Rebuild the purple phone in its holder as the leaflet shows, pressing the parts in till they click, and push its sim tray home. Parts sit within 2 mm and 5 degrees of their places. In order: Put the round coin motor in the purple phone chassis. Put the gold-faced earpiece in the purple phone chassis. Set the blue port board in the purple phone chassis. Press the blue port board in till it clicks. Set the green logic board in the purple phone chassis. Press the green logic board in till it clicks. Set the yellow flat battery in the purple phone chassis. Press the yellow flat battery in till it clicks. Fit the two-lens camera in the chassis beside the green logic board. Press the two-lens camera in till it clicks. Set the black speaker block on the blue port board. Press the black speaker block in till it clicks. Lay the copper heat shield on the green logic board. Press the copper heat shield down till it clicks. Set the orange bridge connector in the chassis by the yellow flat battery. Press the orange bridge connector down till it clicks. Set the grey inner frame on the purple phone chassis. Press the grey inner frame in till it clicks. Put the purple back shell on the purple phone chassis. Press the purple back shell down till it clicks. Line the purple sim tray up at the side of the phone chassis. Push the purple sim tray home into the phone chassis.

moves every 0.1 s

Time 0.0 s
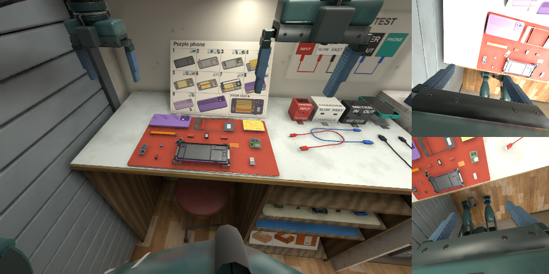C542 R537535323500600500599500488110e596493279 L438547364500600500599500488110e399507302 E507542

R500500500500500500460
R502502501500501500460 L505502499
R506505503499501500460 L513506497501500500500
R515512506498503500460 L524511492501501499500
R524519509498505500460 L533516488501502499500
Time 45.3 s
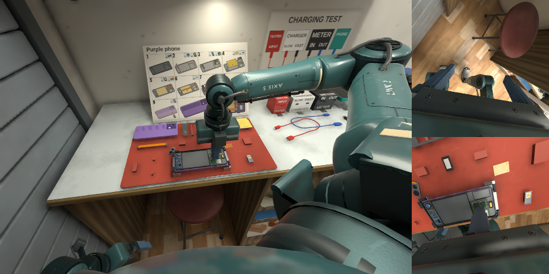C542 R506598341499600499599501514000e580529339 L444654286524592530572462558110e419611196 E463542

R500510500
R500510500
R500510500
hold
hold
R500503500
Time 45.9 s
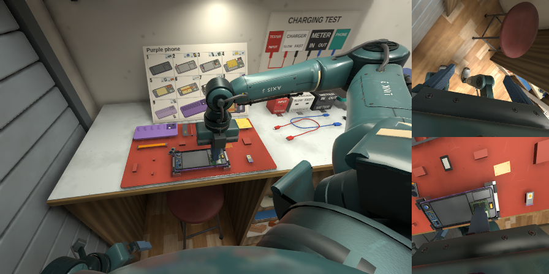C542 R506599342499600500599501514000e579530339 L444654286524592530572462558110e419611196 E463542

R500496499
R500490499
R501486501
R506486511
R512487523500500500540
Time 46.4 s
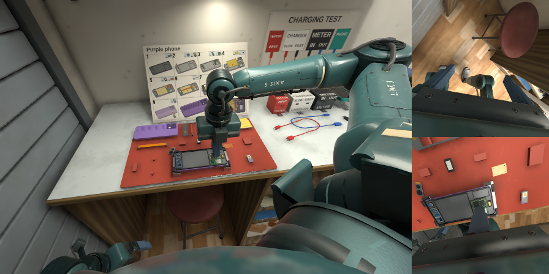C542 R507594343499600499599501514000e581529338 L444654286524592530572462558110e419611196 E463542

R518492533500500500540e513502492
R523498539500500499540e513502492
R524501542500500499540
R524501543500500500540
R524500543500500500540
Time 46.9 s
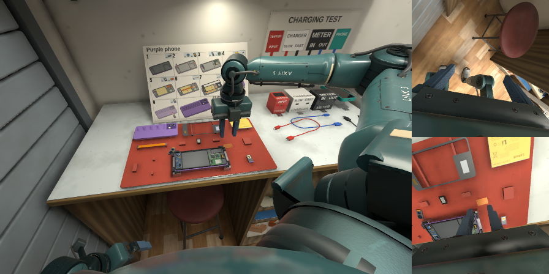C542 R518592363499600499599501514035e587531334 L444654286524592530572462558110e419611196 E463542

R524500543501500500540
R524500543501500499540
R524501542500500499536
R521503538
R517505531501501500500e493498505
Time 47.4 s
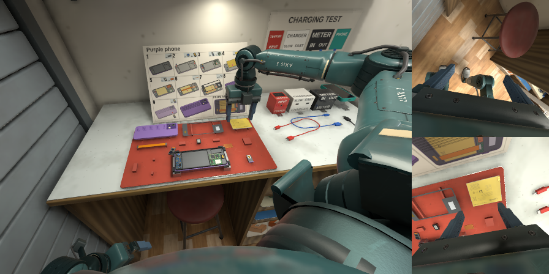C542 R531592386499600498599501514080e586532335 L444654286524592530572462558110e419611196 E463542

R510508519e495497503
R504510508
R501507502
hold
hold
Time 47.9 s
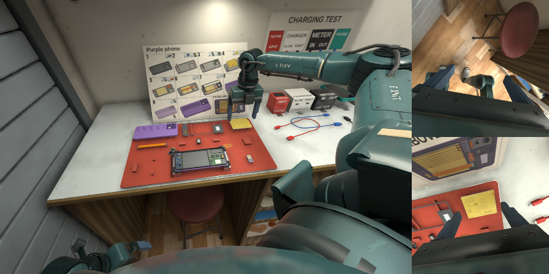C542 R534596391499600499599501513089e584531336 L444654286524592530572462558110e419611196 E463542

R500500500
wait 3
R500504501
R500508501500499500500
R499513501
R499515502
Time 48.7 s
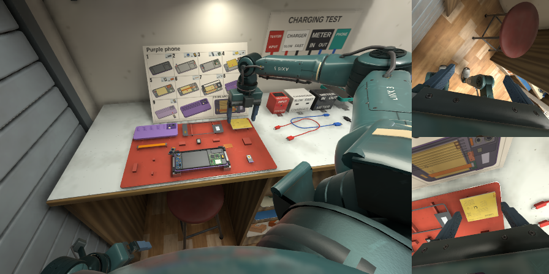C542 R534600391500600499599501514089e584532337 L444654286524592530572462558110e419611196 E463542

R500513501
R500508500
R500504500
hold
hold
R500500500500500500497
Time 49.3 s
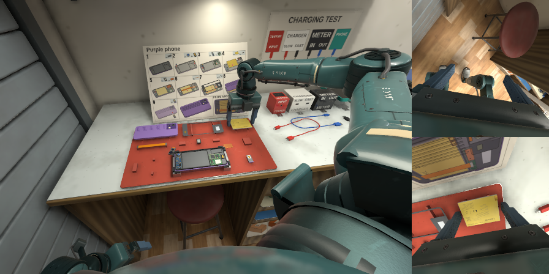C542 R534603392499600499599501514089e583533337 L444654286524592530572462558110e419611196 E463542

hold
R500500500500500500497
hold
R500500500500500500497
hold
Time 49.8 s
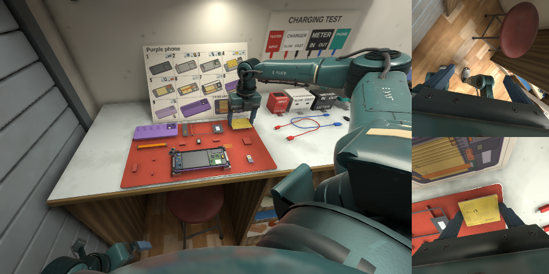C542 R534603392499600499599501514080e583533337 L444654286524592530572462558110e419611196 E463542

R500500500500500500497
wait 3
R500494500
R499488499
R495478495
R491473489
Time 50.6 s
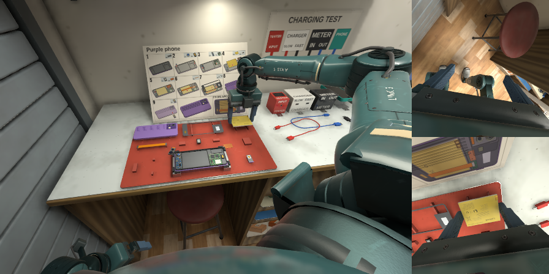C542 R533598391499600499599501514080e584532337 L444654286524592530572462558110e419611196 E463542

R481480478
R473492468
R468498463e499495500
R467499462e496494502
R467500462e491494505
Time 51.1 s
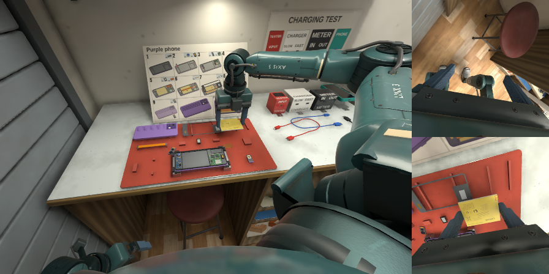C542 R521593376500600500599500514080e583530337 L444654286524592530572462558110e419611196 E463542

R467501462e489493506
R468500463500500501500
R467499462
R467500462
R468500463
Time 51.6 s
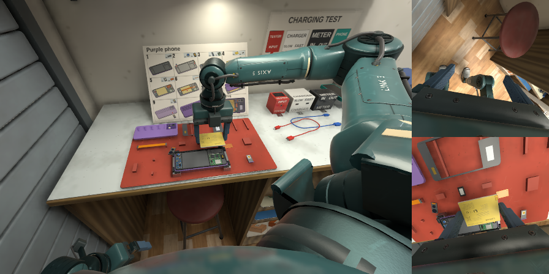C542 R503593356499600500599501514080e574526341 L444654286524592530572462558110e419611196 E463542

R470500466e474489509
R474502470
R484506481
R493509491
R498507497
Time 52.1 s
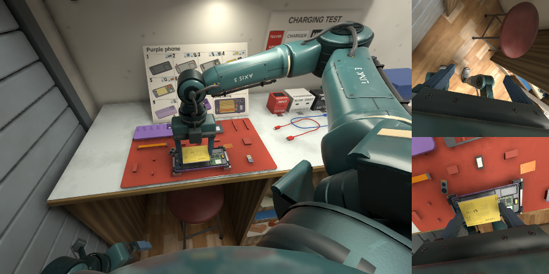C542 R490595341499600500599501514080e564523345 L444654286524592530572462558110e419611196 E463542

hold
hold
hold
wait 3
R501503501
R501506501
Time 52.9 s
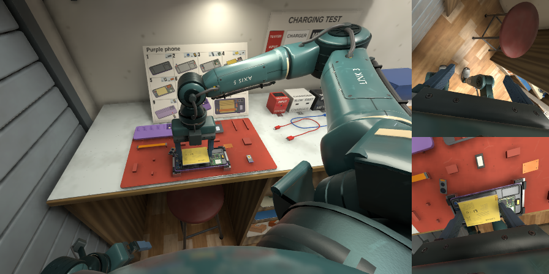C542 R490597341499600500599501514080e564524345 L444654286524592530572462558110e419611196 E463542

R500507501
R500506501
R500503500
R500501500499500500507
hold
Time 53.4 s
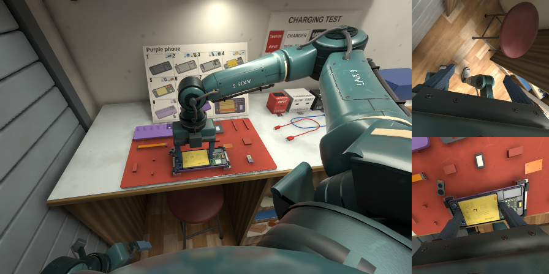C542 R490599342499600499599501514087e563525345 L444654286524592530572462558110e419611196 E463542

hold
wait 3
R500497500501500500500
R500494499501500499465
R500495499
hold
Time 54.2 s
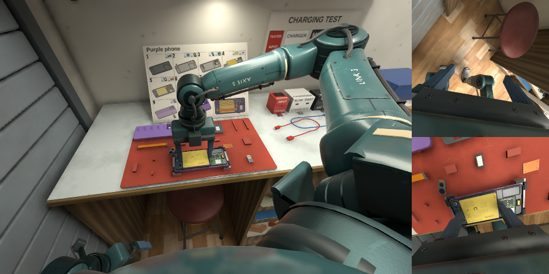C542 R490597341500600500599500514074e563524345 L444654286524592530572462558110e419611196 E463542

hold
hold
hold
R500501500
R500504500
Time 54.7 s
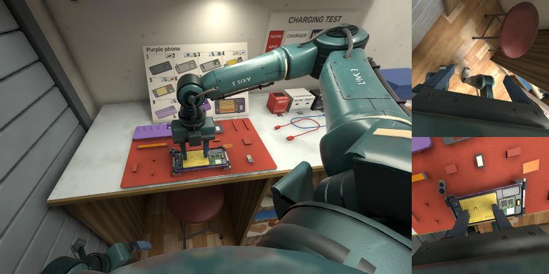C542 R490597341500600500599500514052e563524345 L444654286524592530572462558110e419611196 E463542

R500507500
R500509500
R500509500
R500510500
hold
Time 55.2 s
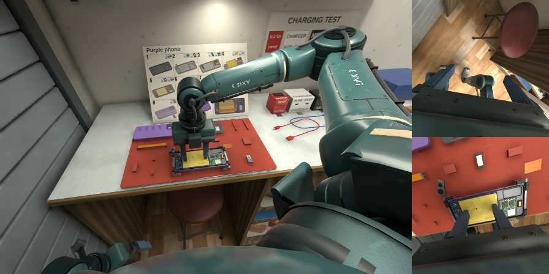C542 R490599342500600500599500514052e562525346 L444654286524592530572462558110e419611196 E463542

hold
R500502500
R500495500
R500489500500500500500
R499485500500503500500
R495486503500513500500e496491499
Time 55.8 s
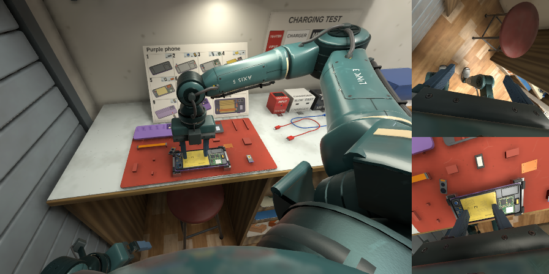C542 R490595341500600500599500514052e563524345 L444654286524592530572462558110e419611196 E463542

R490489506500524500492e491489500
R488494508500531500500
R488498507500532500500
R488500508500532500500
R488500508500532499500
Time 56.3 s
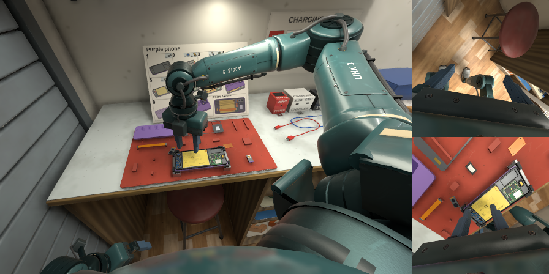C542 R484591345500600499592500460044e558521346 L444654286524592530572462558110e419611196 E463542

R487501507500533499500
R487501507500533500500e486495501
R488500508501532500500
R488499508501532500500
R488500508500532500500
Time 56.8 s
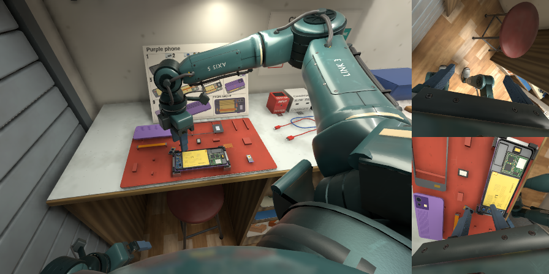C542 R478591349501600499553499415044e550519347 L444654286524592530572462558110e419611196 E463542

R487501508500532501500
R487501507500532500500
R488501507500532500500e486496500
R488505508500533500500e486497500
R489509508500531500500e486500500
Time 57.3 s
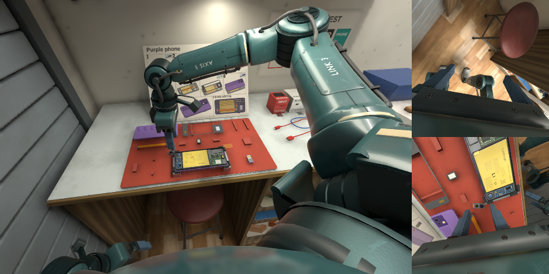C542 R471593354500600499495499400044e543518347 L444654286524592530572462558110e419611196 E463542

R492513505500521500500
R496513502501511500500
R499508501
hold
hold
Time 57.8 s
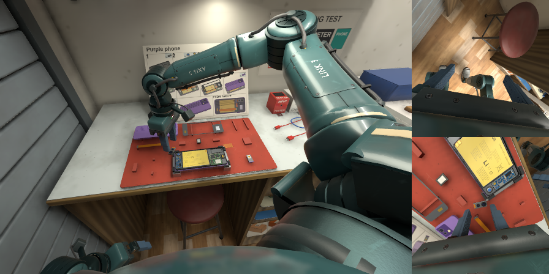C542 R469597355500600499474499403044e539519347 L444654286524592530572462558110e419611196 E463542

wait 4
R500501500
R500504499
R500506499
R500506500
R500506500500500501500
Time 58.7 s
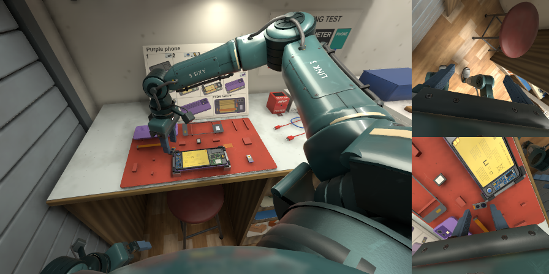C542 R469599355500600499474499403044e539520347 L444654286524592530572462558110e419611196 E463542

R500506500
R500506500
R500506500
R500506500
R500506500
